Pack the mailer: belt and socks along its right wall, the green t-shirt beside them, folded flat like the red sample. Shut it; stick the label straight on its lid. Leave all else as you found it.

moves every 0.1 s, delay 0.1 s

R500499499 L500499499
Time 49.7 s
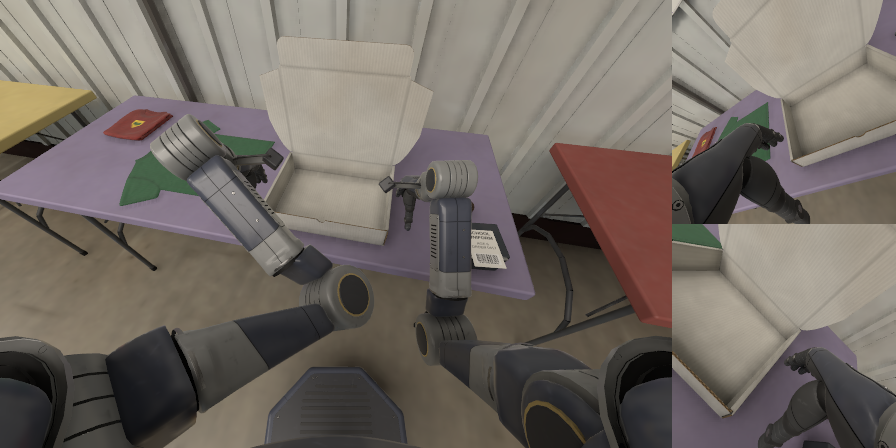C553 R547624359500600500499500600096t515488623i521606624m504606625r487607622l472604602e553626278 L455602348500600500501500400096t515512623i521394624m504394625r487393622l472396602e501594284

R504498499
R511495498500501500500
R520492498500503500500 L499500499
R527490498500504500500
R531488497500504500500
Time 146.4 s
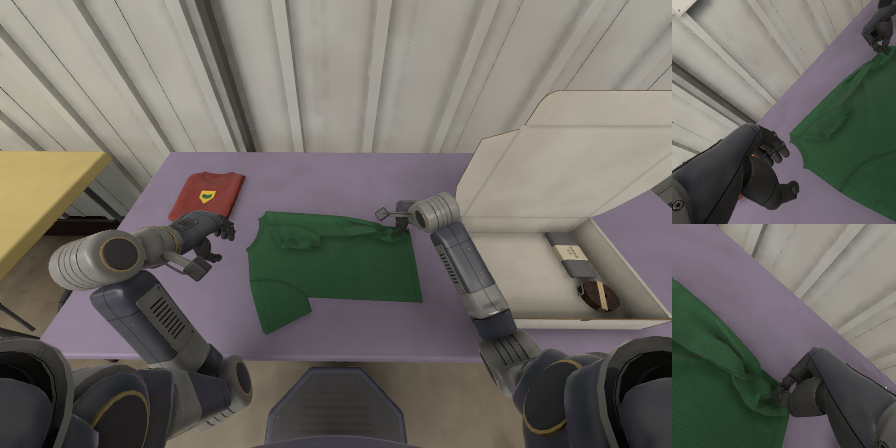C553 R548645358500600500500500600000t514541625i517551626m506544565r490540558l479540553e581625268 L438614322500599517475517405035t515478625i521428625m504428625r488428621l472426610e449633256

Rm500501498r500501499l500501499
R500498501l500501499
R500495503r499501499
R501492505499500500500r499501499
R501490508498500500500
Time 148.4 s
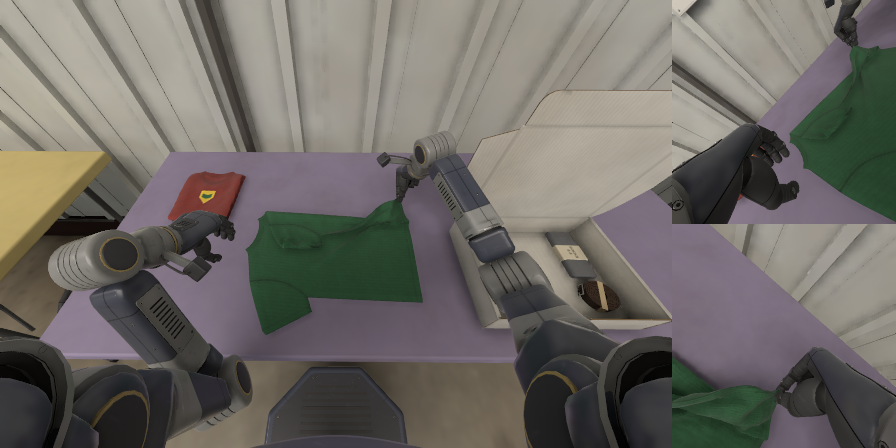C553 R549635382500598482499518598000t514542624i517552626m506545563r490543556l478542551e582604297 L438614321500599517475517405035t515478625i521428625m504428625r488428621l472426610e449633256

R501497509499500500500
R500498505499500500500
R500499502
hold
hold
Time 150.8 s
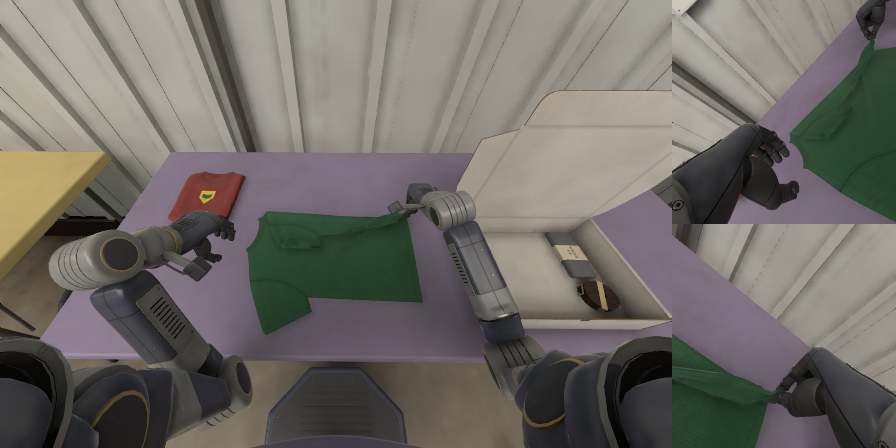C553 R554635368501597522500478597000t514542624i517551625m506545563r490543556l478542551e582626264 L438614322500599517475517405035t515478625i521428625m504428625r488428621l472426610e449633256

R501506485509500500500e476514465
R501506485509500500500
R501507485510500500500
R500508486510499500500
R500508487510499500500
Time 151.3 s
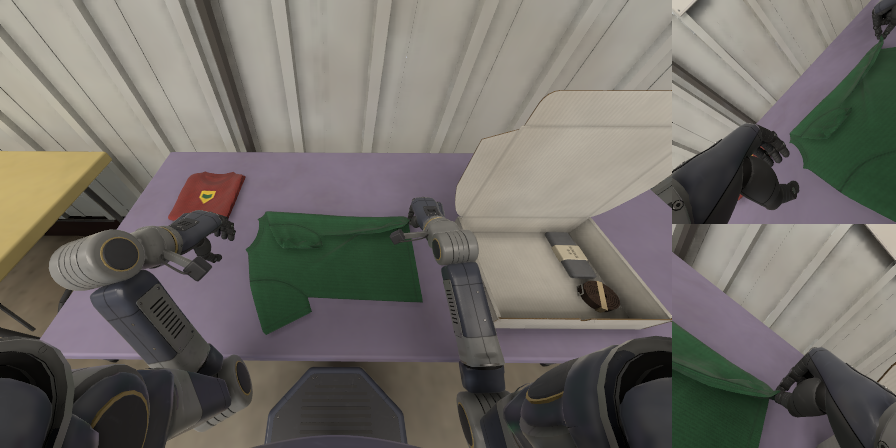C553 R555638361500592540500460592000t513542624i517551625m506545563r490543556l478542551e564633244 L438614322500599517475516405035t515478625i521428625m504428625r488428621l472426610e449633256

R500509487510500500500
R500510487509500500500
R500510489507500500500
R501508492505500499500
R501504495503500499500
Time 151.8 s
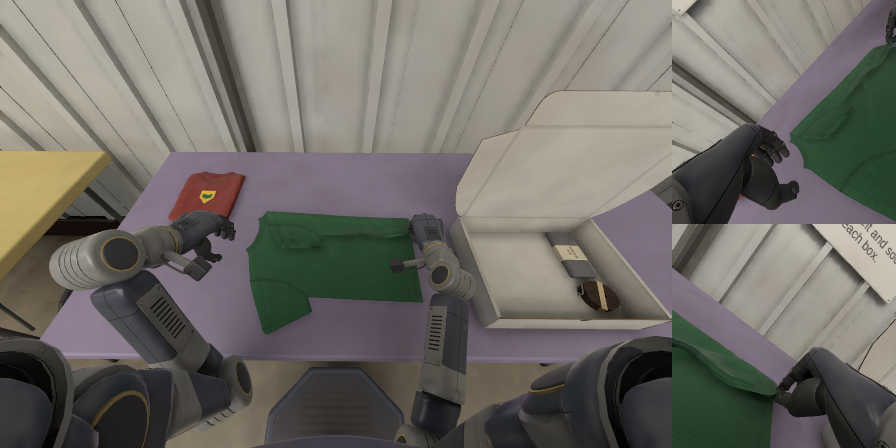C553 R555643355499582557500443582000t513542624i517551625m506545563r490543556l478542551e536631232 L438614322500599517475517405035t515478625i521428625m504428625r488428621l472426610e449633256

hold
hold
hold
R501502498
R502503497
R502504496
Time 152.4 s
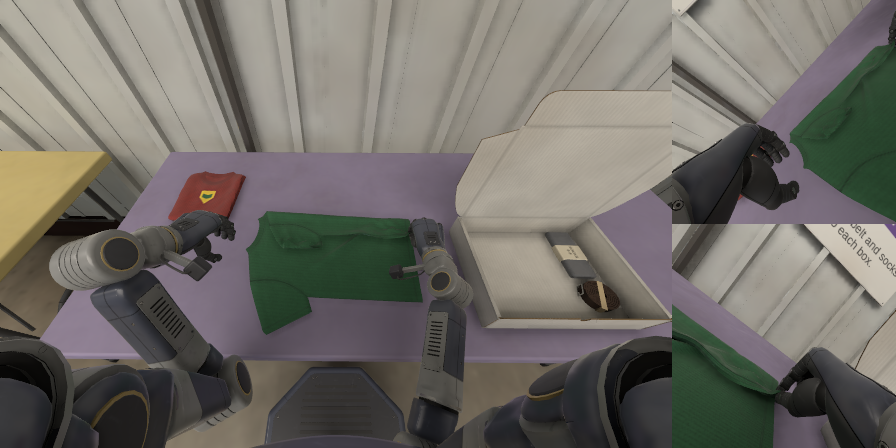C553 R556644353500581559499441581000t513542624i517551625m506545563r490543556l478542551e535630230 L438614322500599517475517405035t515478625i521428625m504428625r488428621l472426610e449633256

R502504496500500501500
R502505496
R502504496
R502502497
hold
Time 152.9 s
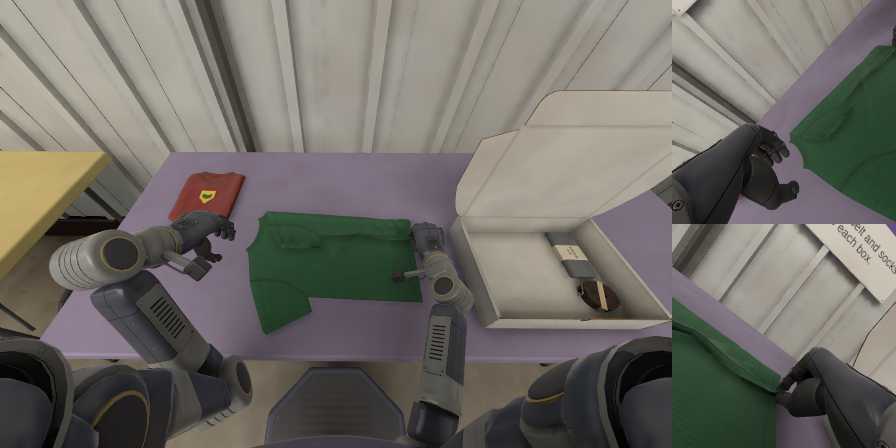C553 R557647352500581559500441581000t513542624i517551625m506545563r490543556l478542551e534630228 L438614322500599517475517405035t515478625i521428625m504428625r488428621l472426610e449633256

R500500499
hold
Rt507540477i508461475
R500498499t506529485i506472484m500499502r500499502l500499501
R500497498t503505496i501495496m500500506r500498506l501499503
R500496498t502488500i498515501m500499510r500497507l501498507
R501496498t502486500i498516500m500499509r500499507l501499505
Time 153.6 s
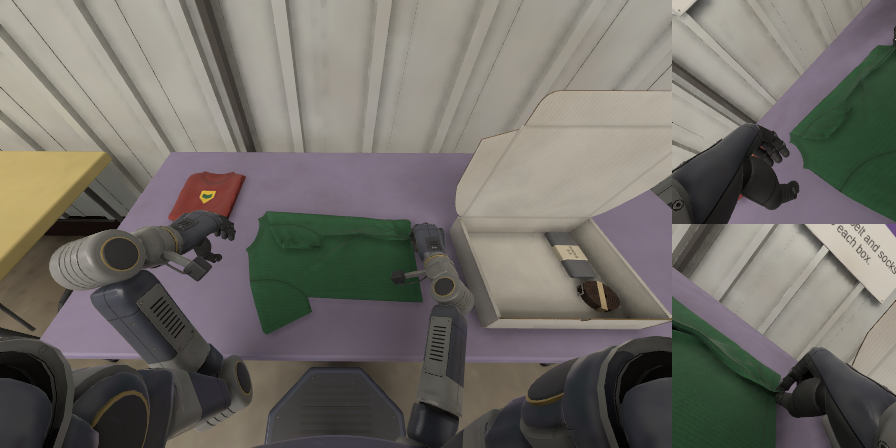C553 R557647351500581559500441581000t513541624i517551625m506544565r490541558l478541552e534630228 L438614322500599517475517405035t515478625i521428625m504428625r488428621l472426610e449633256

Rt503486501i498516500m500498504r500500505
Rt500493501i499506500m500500502l500500502
Rt500499500i500501500r500500502
Ri500498500l500500502
Ri500498500
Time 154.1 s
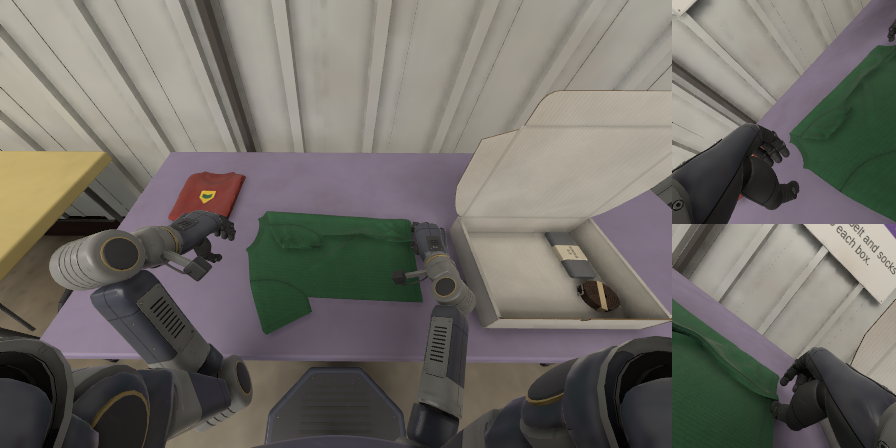C553 R557646351500581559500441581012t515528624i515566625m506544574r490540566l479540559e533630228 L438614322500599517475517405035t515478625i521428625m504428625r488428621l472426610e449633256

Rl500499501
R500499498
R500498494
R501496490
R501493486500499500500
R501489483499499499500
R501486483496500500500
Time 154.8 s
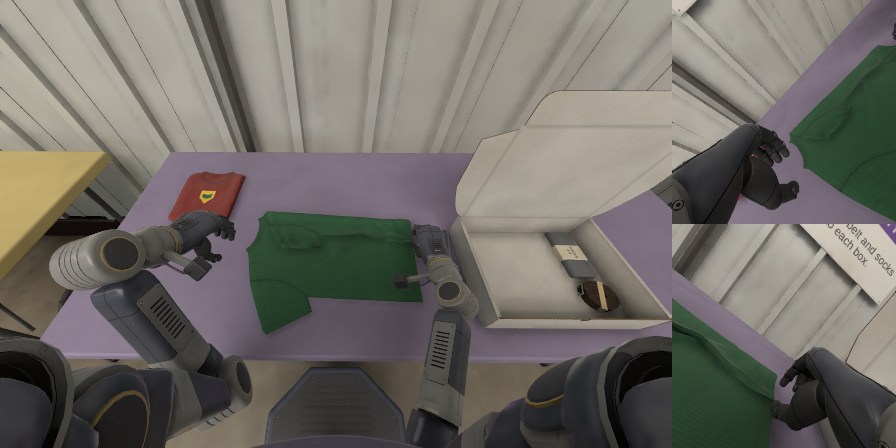C553 R557644347499581559499441581011t515528624i515566625m506544574r490540566l478539559e531628226 L438614322500599517475517405035t515478625i521428625m504428625r488428621l472426610e449633256

R501484485493500500500
R501483487492500500500e494500507
R500481488491500500500e499502510
R500480489491500500500
R501479489491500500500
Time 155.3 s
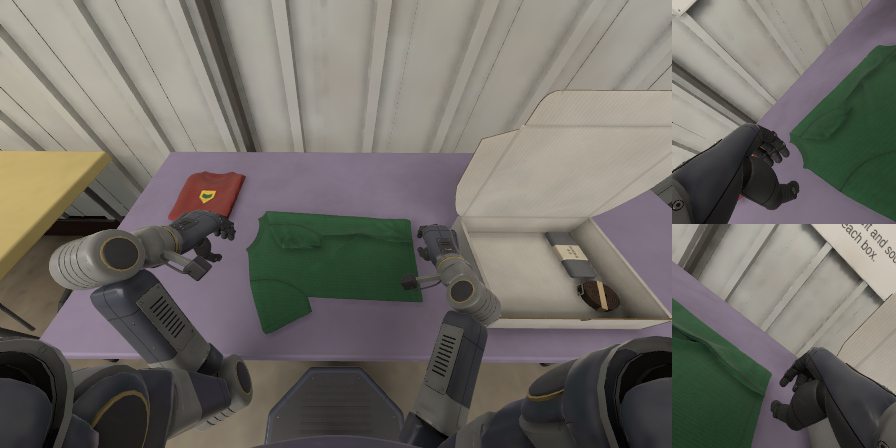C553 R557635339500587548499452587011t515528624i515566625m506544574r490540566l478539559e527627227 L438614322500599517475517405035t515478625i521428625m504428625r488428621l472426610e449633257

R500480489490500500500
R501481489491500500500
R501484491493500501500
R500489494494500501500
R500494496
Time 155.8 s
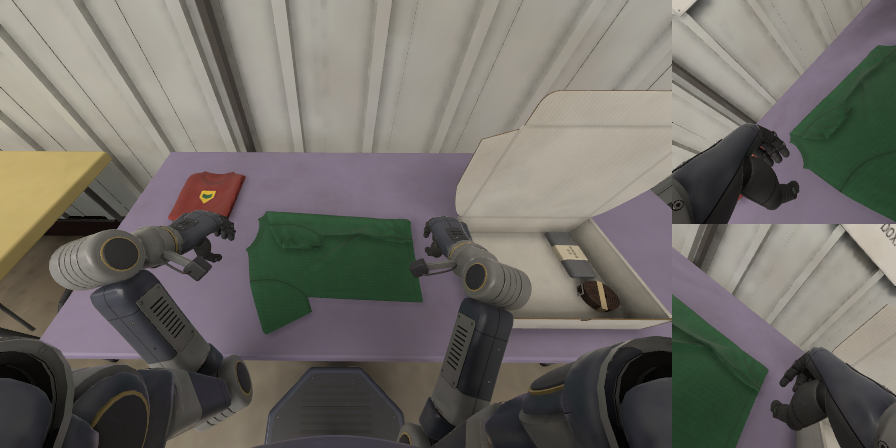C553 R558625333500594534499466594011t515528624i515566625m506544574r490540566l478539559e540632234 L438614322500599517475517405035t515478625i521428625m504428625r488428621l472426610e449633256

hold
hold
hold
L500499499
R500495499e499495500 L500495499e503495501
R500488499e499488500 L500487499e503487501
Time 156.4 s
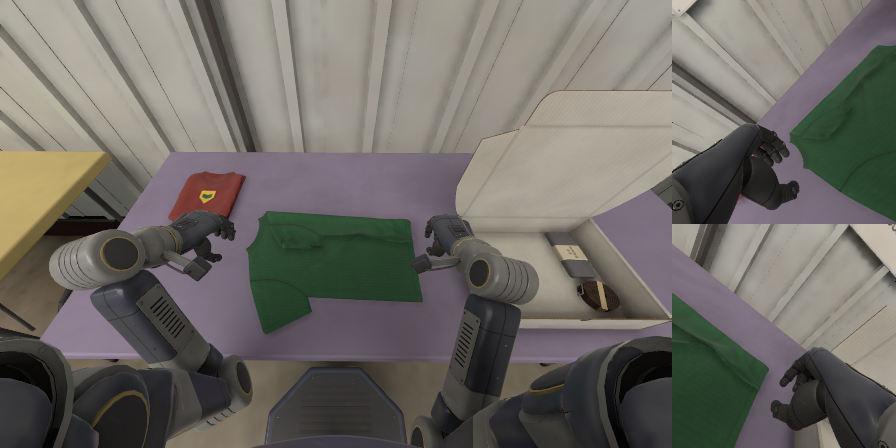C553 R558624332500595531499469595011t515528624i515566625m506544574r490540566l478539559e545633236 L438614322500599517475517405035t515478625i521428625m504428625r488428621l472426610e449633257

R500480499e502482501 L500480499e501481502
R500475499e508481504 L500475499e499478506
R500475499e509481504 L500475499e499478506
R500478500e505481502 L500478499e500479502
R500480500e501480500 L500480499e500480500
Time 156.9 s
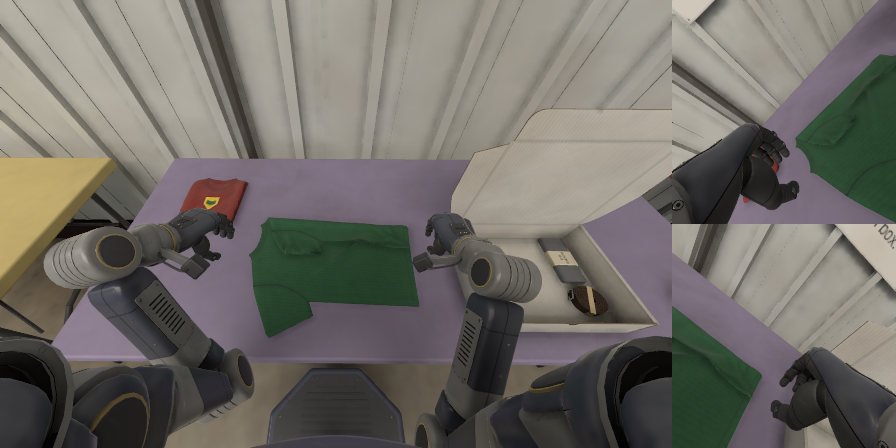C553 R558622332500595531499469595011t515528624i515566625m506544574r490540566l478539559e547634237 L438612322500599517475517405035t515478625i521428625m504428625r488428621l472426610e450632259

R501480499e500480500 L500480499e500480499
R500483499e493479498 L500483499e501481494
R500490499e487482496 L500490499e501486490
Re492492497
L500500499
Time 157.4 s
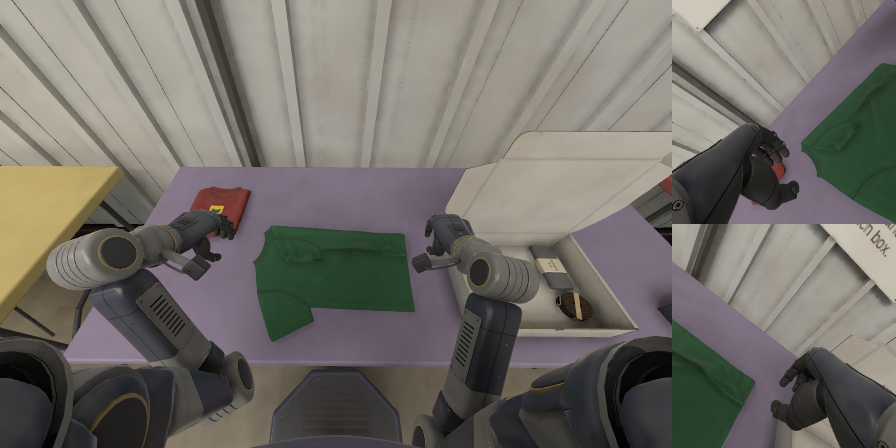C553 R558624332500595531499469595011t515528624i515566625m506544574r490540566l478539559e545633236 L438614322500599517475517405035t515478625i521428625m504428625r488428621l472426610e450633257

hold
hold
hold
Lt500501500i500498501m500501500
Lt500509501i499489502m500510494r500507498l501502499
Lt500521501i497479502m501522478r501522485l504516494
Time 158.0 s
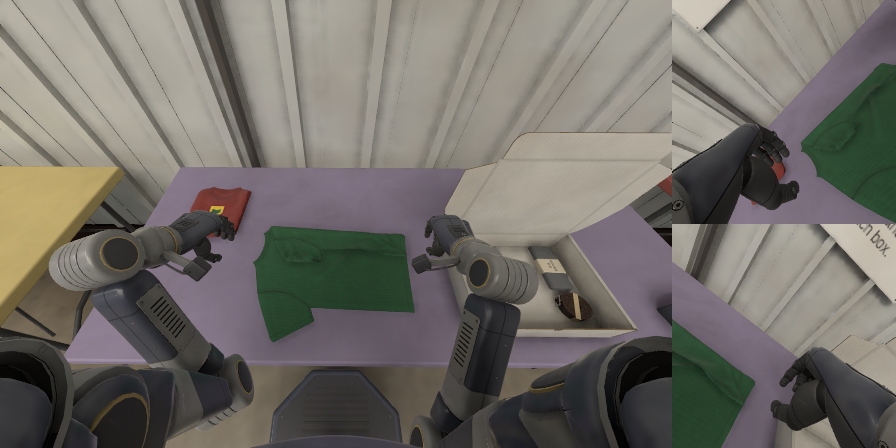C553 R558624332500595531499469595011t515528624i515566625m506544574r490540566l478539559e545633236 L438614322500599517475517405036t515478625i521427625m504428625r488428621l472426610e450633257

Lt500529499i495475499m502526459r502532464l507532478
Lt500526497i495478496m502517459r502523455l506532461
Lm501506473r501510465l503518461
Li499493498r501502483l500503474
Lm500500496r500500495l500499488
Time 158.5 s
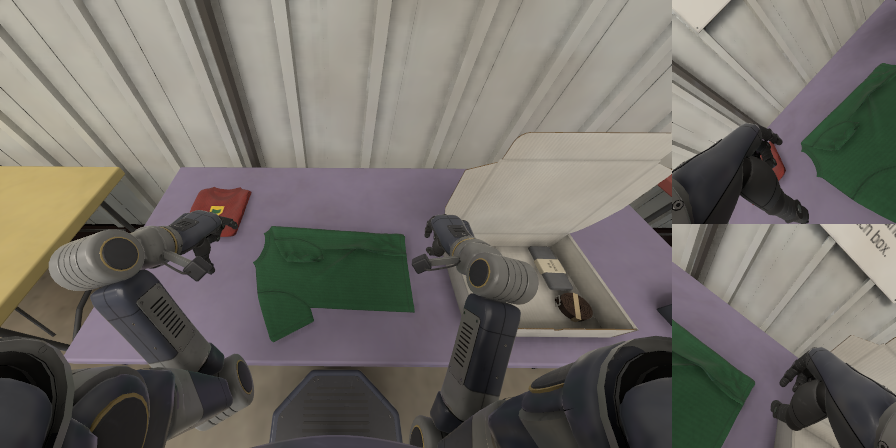C553 R558624332500595531499469595011t515528624i515566625m506544574r490540566l478539559e545633236 L438614322500599517475517405069t515510623i516397624m506456579r490460575l479462573e450633257

Lr500500495
Lr500499495l501500497
L501500500t500488502i499513502l500500498
L504504503498499500500i499512503
L508509507496498500500t500481503i500518503m500500498r500500498l500500498
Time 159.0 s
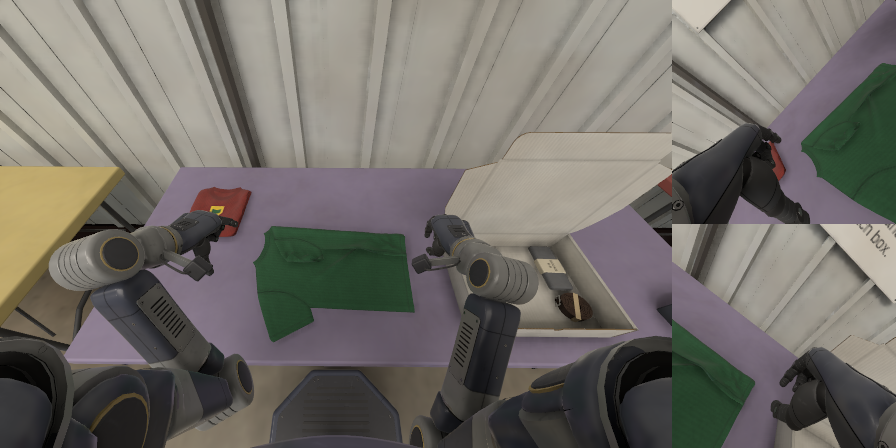C553 R558624332500595531499469595011t515528624i515566625m506544574r490540566l478539559e545633236 L438614322500599517475517405069t515511623i515397624m506456575r490460567l479461560e450633257

L513513511494497501500t500496500i500504500m500500499r500501500l500501500
L515516514493496501500t500498499r500500501
L516517515493496500500t500501499i500498499m500500501r500500501l500500501
L516517515493496500500t500499500i500501500
L515517514493496501500t501480500i501520500m500500498r500499498l500499498
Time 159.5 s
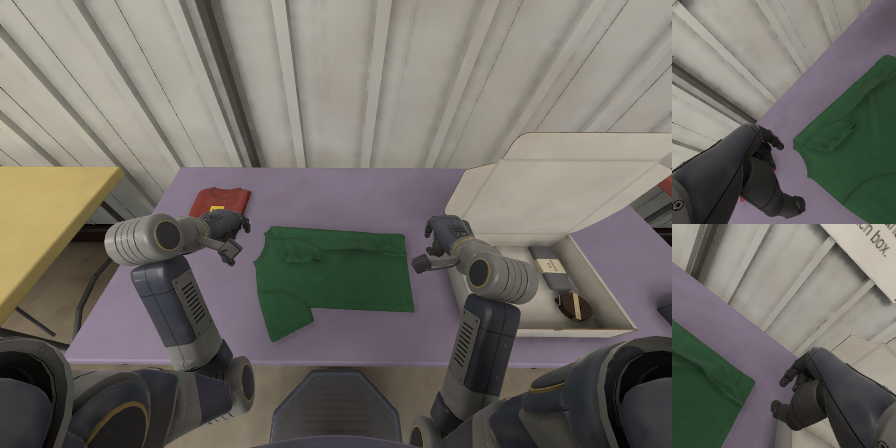C553 R558624332500595531499469595011t515528624i515566625m506544574r490540566l478539559e545633236 L444622328499600505481505402051t515498624i515408626m506456574r490460566l479461560e451633257

L515517514493496501500t500498500i501500500m500501500r500499500l501500500
L515517515493495500500t501486499i501512499m500500498r500500498l501500499
L515518515493495500500t499509499i499491499m500500501r500500501l500500501
L516517515493496500500
L516517515493496500500i499491500r500500501l500500501
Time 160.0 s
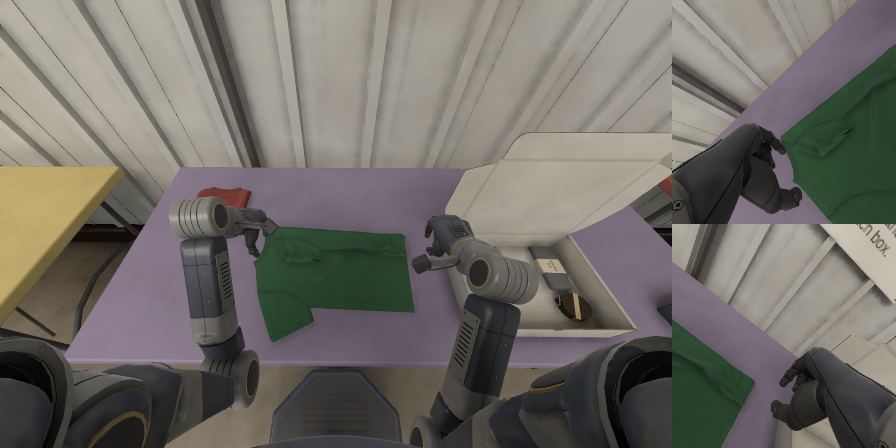C553 R558624332500595531499469595011t515528624i515566625m506544574r490540566l478539559e544633235 L453632336499600491489490401034t516486624i516419626m506456573r490460565l479461559e453632261

L515517515493496501500t500504500
L515518514493496501500
L515518514493496500500
L515518514493496500500
L513519512494497500500
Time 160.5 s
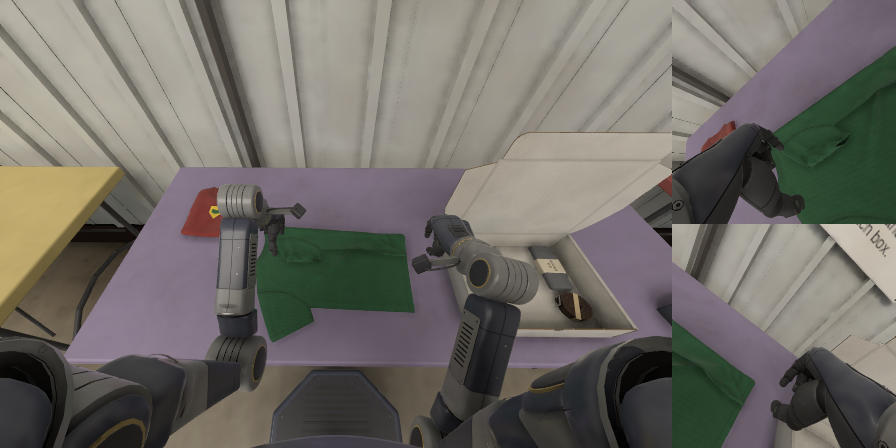C553 R558624332500595531499469595011t515528624i515566625m506544574r490540566l478539559e544633235 L461642345499597476497476403048t515496624i515410626m506456574r490460566l479461560e455629268

L511521509496497500500
L510523505
L508525501500500500500
L506526499
L505524498
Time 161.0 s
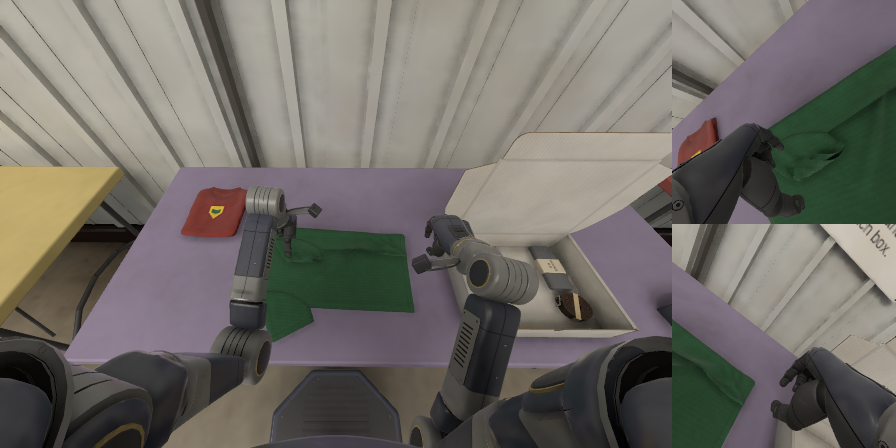C553 R558624332500595531499469595011t515528624i515566625m506544574r490540566l478539559e544633235 L467655349500595469501469405048t515496624i515410626m506456574r490460566l479461560e457629270

L503519497
L502512497
L501506497
hold
hold
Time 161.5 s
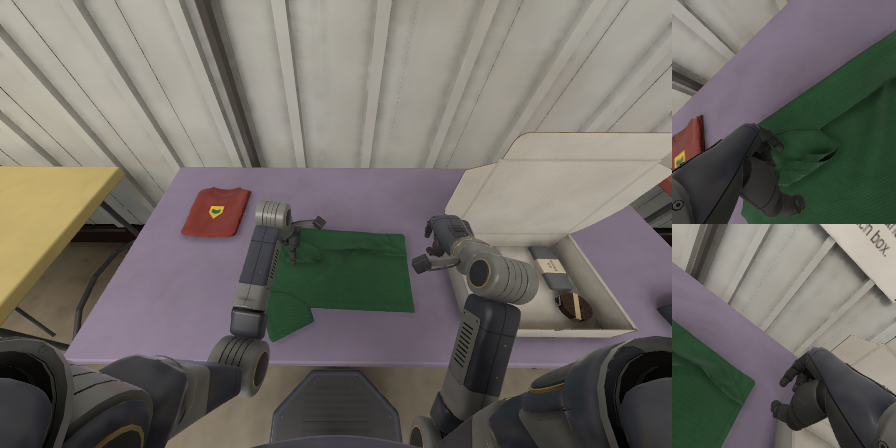C553 R558624332500595531499469595011t515528624i515566625m506544574r490540566l478539559e544633235 L469664348500595469501469405048t515496624i515410626m506456574r490460566l479461560e456630266

L500499496
L500499493
L500499489
L500499485
L500499484
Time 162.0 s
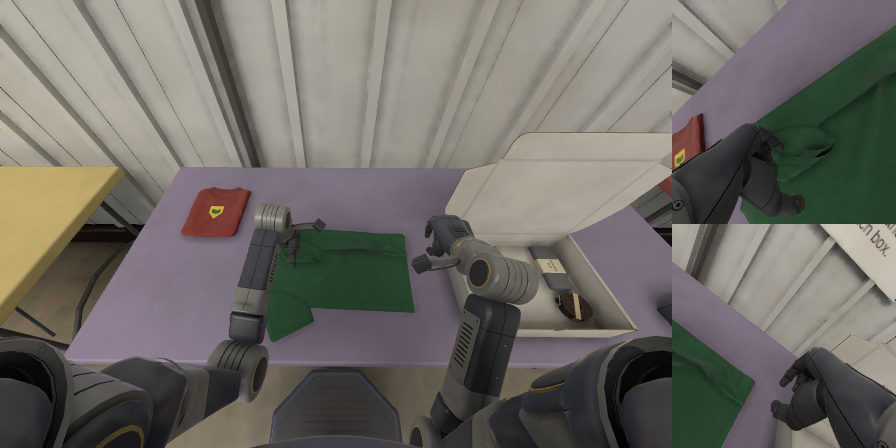C553 R558624332500595531499469595011t515528624i515566625m506544574r490540566l478539559e544633235 L469664346500595469501469405048t515496624i515410626m506456574r490460566l479461560e456631263

L500499484
L500499484
L500500484
L500500484
L500499484
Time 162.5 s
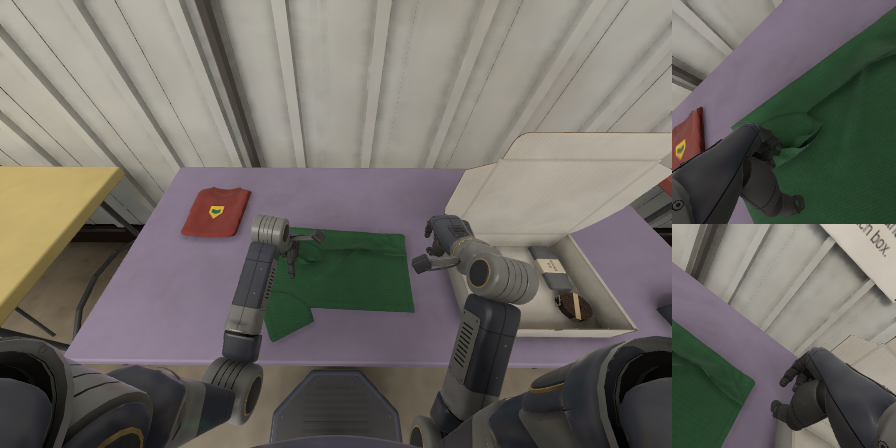C553 R558624332500595531499469595011t515528624i515566625m506544574r490540566l478539559e544633235 L469664337500595469501469405048t515496624i515410626m506456574r490460566l479461560e454633256

L500499484
L500499484
L500499484
L500499484
L499500484
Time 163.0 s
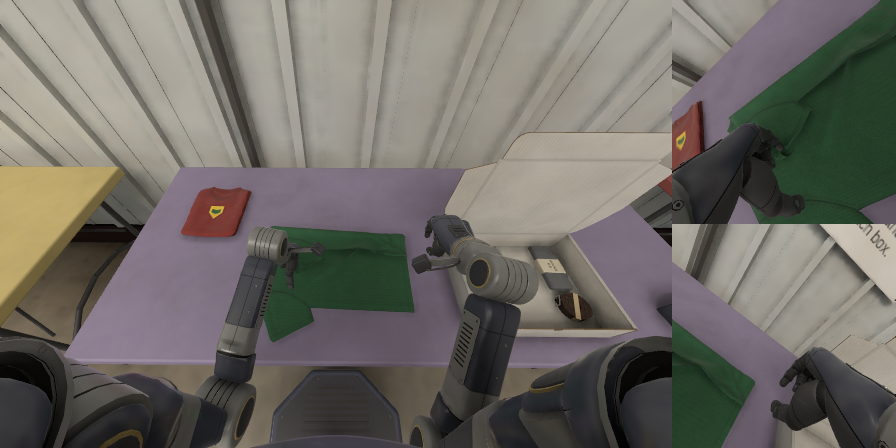C553 R558624332500595531499469595011t515528624i515566625m506544574r490540566l478539559e544633235 L469664329500595470501470405048t515496624i515410626m506456574r490460566l479461560e452634249

L499499485
L500497486
L500494487
L499491489
L499489490
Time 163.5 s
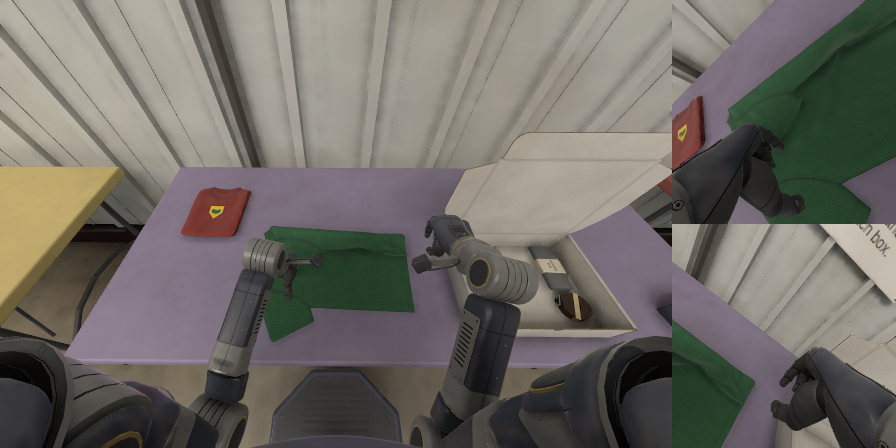C553 R558624332500595531499469595011t515528624i515566625m506544574r490540566l478539559e545633236 L469662321500595470501470405048t515496624i515410626m506456574r490460566l479461560e449634242

L499490493
L499493495
L500496497
hold
L500499499
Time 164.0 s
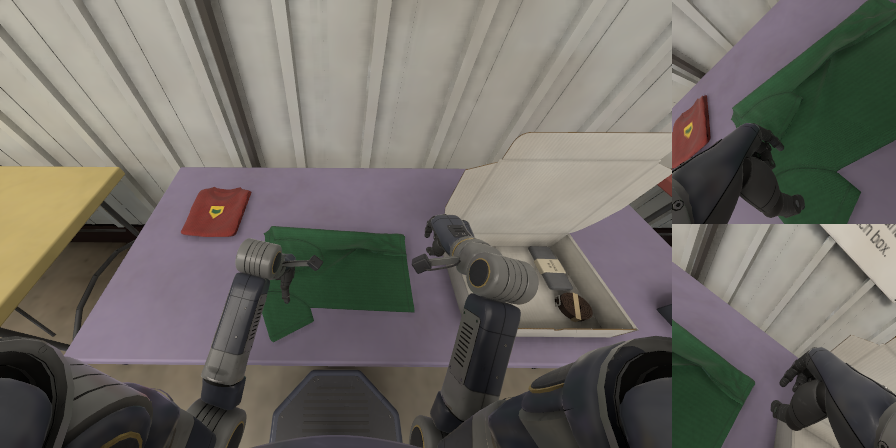C553 R558624332500595531499469595011t515528624i515566625m506544574r490540566l478539559e545633236 L469658318500595469501469405048t515496624i515410626m506456574r490460566l479461560e449634241

hold
R500500498500499500500t500495500i500505500 Lt500495500i500503500
R499503496499497499500 L499499496501501500500t500487500i500511500
R498506494498495499500i500504500 L498498492502502500500
R497510490497492499500 L496496488504503499500t500489500i500511500
R497513487496489499500 L495495486505504499500t500491500i500511500
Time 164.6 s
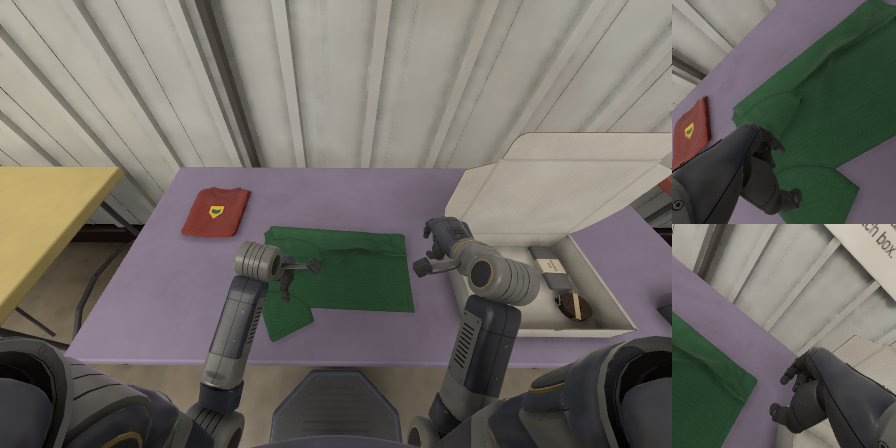C553 R557625331499596529495471595018t515524624i515570625m506544574r490540566l478539559e543633235 L468658316500596471499471404033t515486624i515419626m506456574r490460566l479461560e448634239

R497514486496488499500 L495496484506505499500t500492499i501510499m500500499r500500499l500500499
R497515486496488499500 L496496484506505499500t500501500i500504500m500500501r499500500l500501500
R497515486495488499500 L495496484505504499500t500501500i500502500m500500501r499500500l500501500
R496515487495488499500 L495496484505504499500t501487497i502516496m500500499r500500499l500500499
R496515487495488499500 L496498485506505499500t500498500i500501500m500499500r501500500l500499500
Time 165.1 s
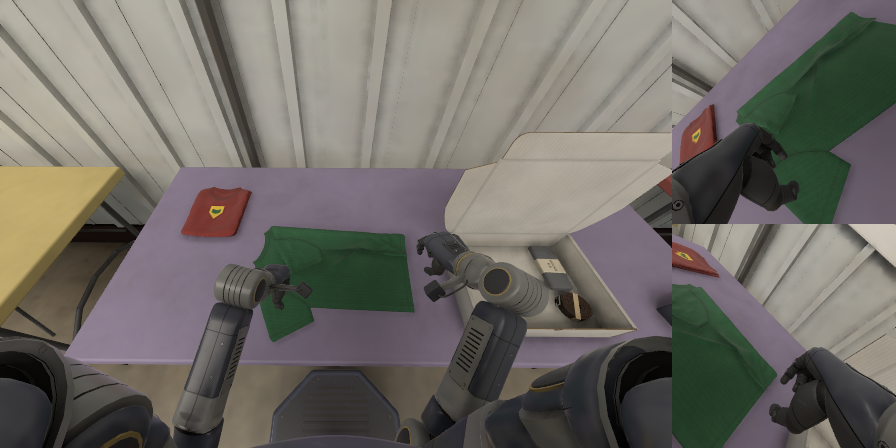C553 R555633324496598521473479594019t515523624i515570625m506544574r490540566l478539559e538632234 L466656308499598481491481402022t515479624i515429626m506457574r490460566l479461560e444632225

R496515487495487499500 L496500485506505499500t501491499i501508498m500500499r500500499l501499499
R497515487496487499500 L496501484505504499500t500505502i499492502m500500501r500500501l501500501
R497516487496488498500 L496502485504504499500t500504501i499495501
R497518487496489498500 L496504485504504499500e487484474
R498521488496489498500 L497506485504504499500
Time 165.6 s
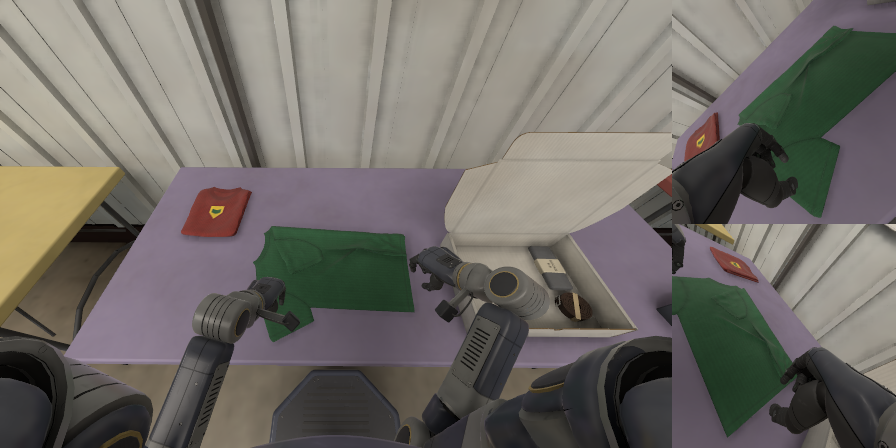C553 R553642317495599512451487586019t515523624i515570625m506544574r490540566l478539559e537631234 L464656301500600491482491402015t516474624i516432625m506456574r490460566l479461559e439625209

R499523489496490498500 L498508486504504500500
R499525490497491498500 L498508486504503500500
R500526491498491498500e491497499 L498509486504503499500
R500525491498491498500 L497509487504504499500
R500521492498493498500 L497507489504503500500
